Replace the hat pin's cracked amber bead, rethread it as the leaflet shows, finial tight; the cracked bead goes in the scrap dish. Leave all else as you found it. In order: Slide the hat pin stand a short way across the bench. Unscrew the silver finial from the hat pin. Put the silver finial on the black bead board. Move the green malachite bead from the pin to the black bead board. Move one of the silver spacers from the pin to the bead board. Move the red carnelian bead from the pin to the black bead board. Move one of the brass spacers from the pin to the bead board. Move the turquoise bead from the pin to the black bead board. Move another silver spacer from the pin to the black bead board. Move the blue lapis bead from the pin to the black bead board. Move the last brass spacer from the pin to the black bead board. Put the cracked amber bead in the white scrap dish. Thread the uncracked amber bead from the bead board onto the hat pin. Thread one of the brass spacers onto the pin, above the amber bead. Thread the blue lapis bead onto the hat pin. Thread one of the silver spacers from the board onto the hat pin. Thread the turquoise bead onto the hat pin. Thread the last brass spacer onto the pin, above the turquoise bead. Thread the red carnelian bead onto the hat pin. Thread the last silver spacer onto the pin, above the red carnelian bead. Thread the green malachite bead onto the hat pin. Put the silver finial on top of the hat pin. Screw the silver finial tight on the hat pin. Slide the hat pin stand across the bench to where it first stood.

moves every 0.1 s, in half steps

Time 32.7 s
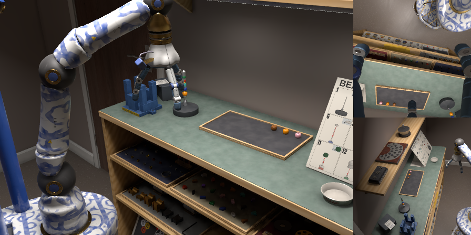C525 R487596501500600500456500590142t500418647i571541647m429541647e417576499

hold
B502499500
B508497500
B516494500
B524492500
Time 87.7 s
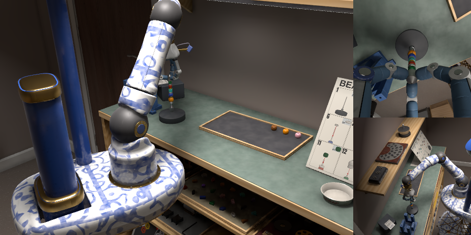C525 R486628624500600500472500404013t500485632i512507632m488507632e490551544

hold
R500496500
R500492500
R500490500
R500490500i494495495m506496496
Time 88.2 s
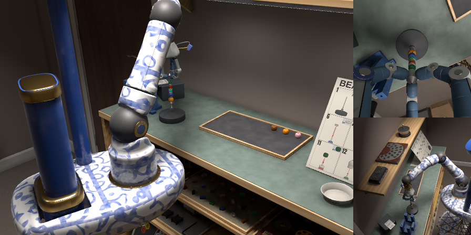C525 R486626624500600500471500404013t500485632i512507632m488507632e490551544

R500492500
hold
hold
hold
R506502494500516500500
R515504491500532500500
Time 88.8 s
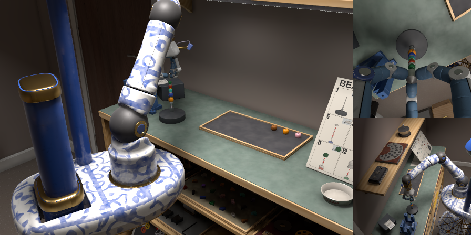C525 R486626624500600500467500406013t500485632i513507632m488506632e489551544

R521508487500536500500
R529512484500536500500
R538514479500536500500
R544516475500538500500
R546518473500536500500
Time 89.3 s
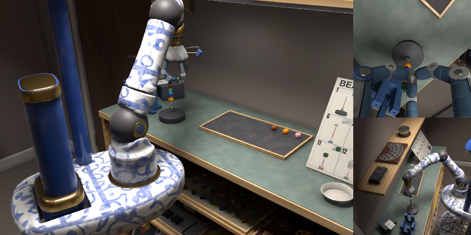C525 R495629619500600500436500423013t500485632i513507632m488506632e490549540

R546520473500536500500
R546518473500536500500
R546518473500536498500
R546520473500536498500
R546518473500536500500
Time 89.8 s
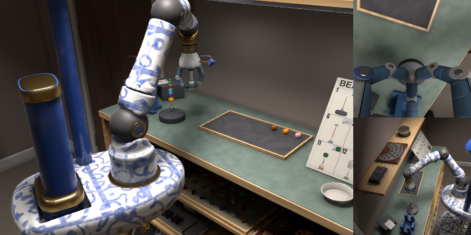C525 R508635612500600500413500450013t500485632i513507632m488506632e492548536

R548518473500538500500
R546518475500538500500
R546520473500536500500
R546518473500536500500
R548518473500538500500
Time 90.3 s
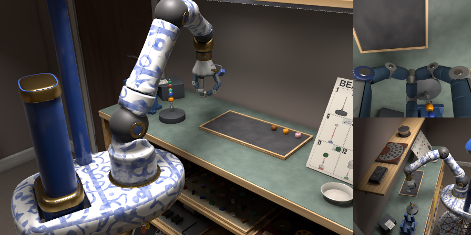C525 R521640605499600500401499484013t500485632i513507632m488506632e494548533

R548520473498536498500
R546518473498536498500
R546518473500538500500
R546518473500536500500
R546520475500536498500
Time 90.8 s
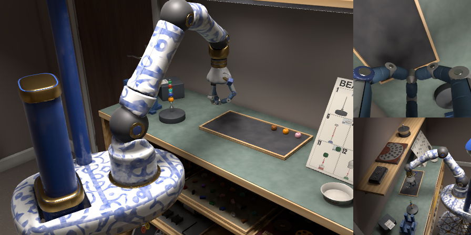C525 R534646597500600500402500520013t500485632i513507632m488506632e498550532

R546520473500536498500
R546518473500536500500
R548518473500538500500
R548518473500538498500
R546520473500536498500
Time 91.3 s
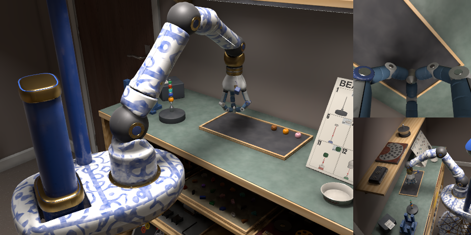C525 R548651590500600500415500553013t500485632i513507632m488506632e503552532

R546520473500536500500
R546520475500536500500
R544524475500536498500
R535530481500538498500
R525538486500538500500e513516515
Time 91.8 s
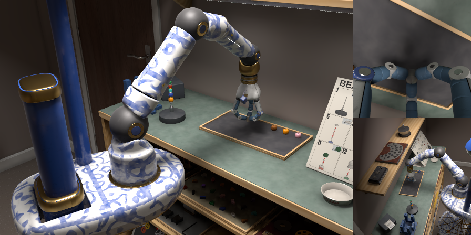C525 R560658583500600500440500580013t500485632i513507632m488506632e509557533

R515540491500536500500
R504536496500536498500
R500526498500536498500
R498516500500534500500
R500506500500520500500
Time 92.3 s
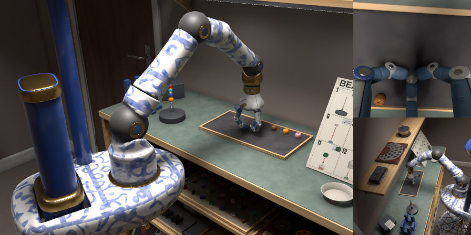C525 R561667582500600500470500596013t500485632i513507632m488506632e510560537

hold
Rt500505497i494496496m505496496
R500500500500500500500
hold
hold
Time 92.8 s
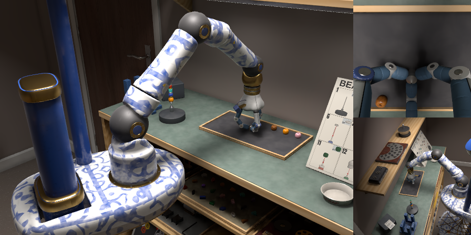C525 R562667582500600500473500596013t500485632i512507632m488506632e510560537

R500502500t500504497i495496497m504497497
R500504500t500504498i496497498m503497498
hold
R498502500
R498504500
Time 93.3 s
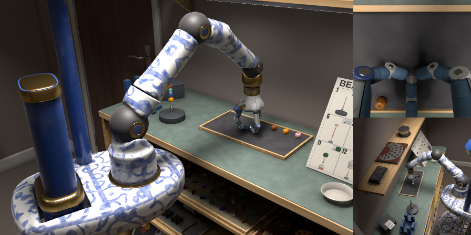C525 R561668582500600500473500596013t500485633i513507633m487506632e510560537

hold
R500500500
Rt500504497i495496496m504497497
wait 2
Ri496496497
hold
Rt500504498
Rt500502499i498498499m502499499
R500498498t500499500i500501500m500500501
Ri501501500m499500500
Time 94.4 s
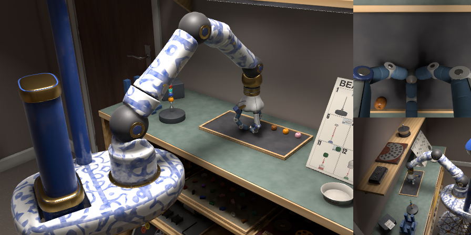C525 R561668582500600500473500596015t500483632i513508633m487506633e510560537

R500498500t500498500i501501500m498501500
Rt500498499i502501499m498501499
R500498500t500497500i503501500m497502500
R500484500t500496500i504502500m496503500
R500464500t500498500m496503500
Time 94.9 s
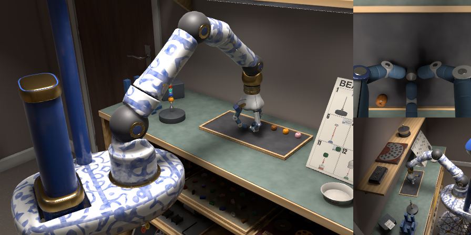C525 R561665582500600500473500596023t500479632i517509633m483509632e510560537

R489442507t500499500i502502500
R471424516
R450426528
R429440539
R418452546m500501500
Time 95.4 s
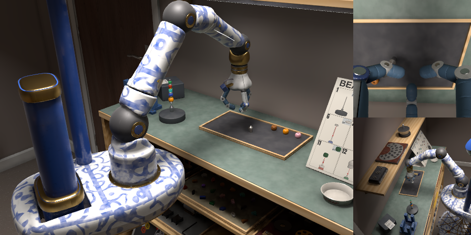C525 R548647590500600500473500596027t500479632i518511633m481510632e500551535

R414456548
R414458548
R414458548
R416458546
R418458546
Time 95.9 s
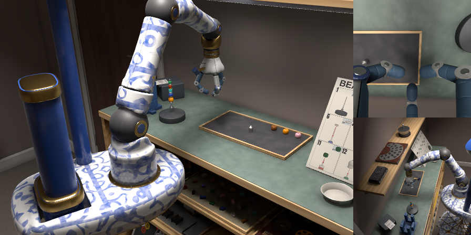C525 R525635603500600500473500596027t500479632i518511633m481511632e487546536

R414458548
R414458550
R414458548
R414460548
R414470550
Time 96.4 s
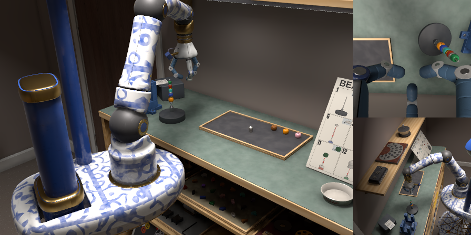C525 R500624616500600500473500596027t500479632i518511633m481511632e479544539

R414484550
R427496541
R448502528
R471504516
R487502507
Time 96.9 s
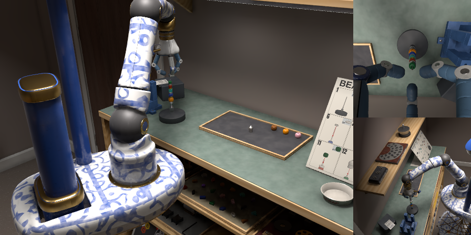C525 R485623625500600499473501596027t500479632i518511633m481511632e475547545

hold
hold
R502502500i500499500
R502518498t500501500i499499499m501499500
R502534496t500503499i496497498m504498498
R500538498t500501500i499500500m501500500
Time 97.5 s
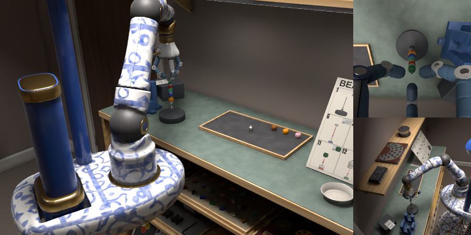C525 R485627624500600500473500596024t500480632i517510632m482510632e476547546

R500534500t500502499i497498499m503499499
R500520500t500500501i501501501m500500501
R500506500t500501500i498499500m501499500
R500500498t500500501i501501501m499500501
hold
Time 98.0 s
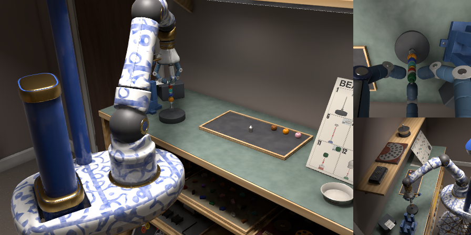C525 R485632624500600500473500596021t500481632i516509632m484509632e476548547

Rt500502501i498499501m501499501
Rt500505500i496498500m504498500
Rt500505500i496497500m504498500
Rt500505500i495497500m504498500
Rt500504500i496497500m504498500
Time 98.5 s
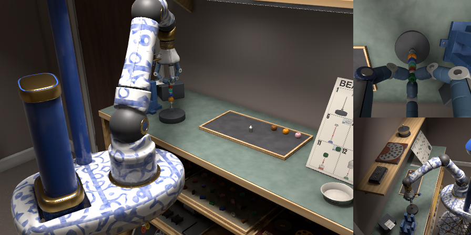C525 R485632624500600500473500596011t500487633i511506633m487507633e476548546

Rt500504500i495497500m504497500
Rt500501499i498499498m502499498
Rt500504496i494497494m506497495
Rt500507494i490495491m510495492
Ri490494492m510494493
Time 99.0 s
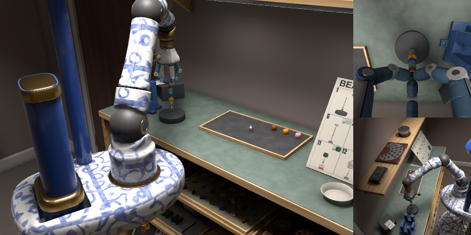C525 R485632624500600500473500596008t500489631i510505632m489507632e476548546

hold
Ri490495493
hold
hold
R500484500
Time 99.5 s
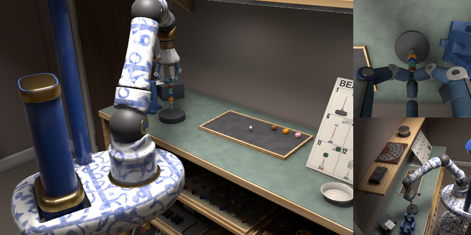C525 R485632624500600500473500596007t500489631i510505632m489507632e476548546

R500468500
R500460500
R504460498
R527468490
R554484480
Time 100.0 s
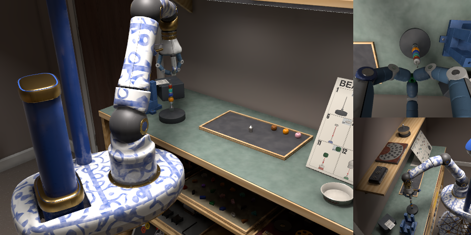C525 R490622623500600500473500596007t500489631i510505632m489507632e476546544

R576504473
R589520468
R591530464
R589536466
R589540466
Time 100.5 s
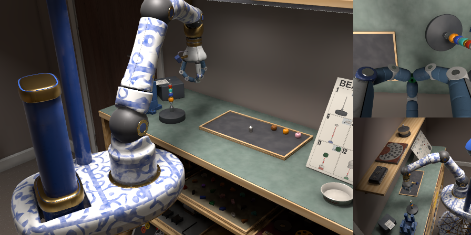C525 R514630614499600500473500596007t500489631i510505632m489507632e484547541

R591540466
R589540466
R589540466
R589540466
R589540466
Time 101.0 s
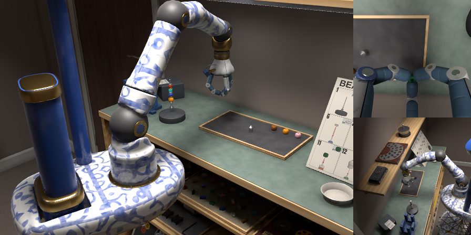C525 R536640606499600500473500596007t500489631i510505632m489507632e495552541

R589540466
R589540466
R585544468
R578554472
R558570478
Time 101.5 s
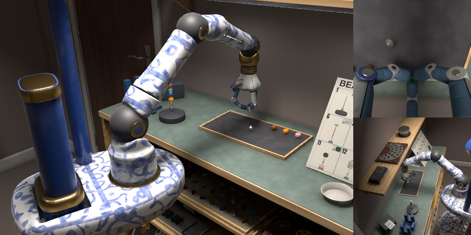C525 R562655596499600500473500596007t500489631i510505632m489507632e509561541

R535580486
R514566495
R504548498
R498522500t500505497i490496493m510494492
R498506500
